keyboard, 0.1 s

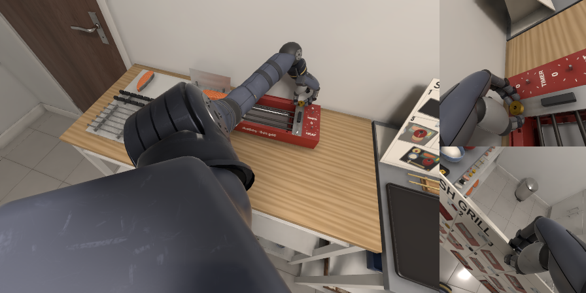R 462 310 -318, -19 98 8, 89 21 -40, 0, tips 14 39 125, 20 54 125, 4 50 127, -13 47 122, -27 50 109. L 332 561 594, -1 100 0, -100 -1 -2, 25, tips 15 -25 125, 24 -65 126, 6 -65 126, -10 -40 58, -21 -41 52. Base. Head 73 56. Camera 645, 0 83 56, 100 0 0

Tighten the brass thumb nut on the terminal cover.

L> q12 z7 ring 0 1 2 little 0 0 1
